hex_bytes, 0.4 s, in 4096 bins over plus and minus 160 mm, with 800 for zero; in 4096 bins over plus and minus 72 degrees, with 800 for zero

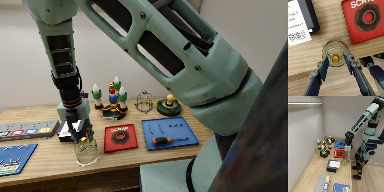R -253 459 409, 0 100 0, 99 0 16, 46. Base. Camera 580, 1 51 86, 100 -2 0

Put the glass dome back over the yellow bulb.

802801801800800800FFF800800800
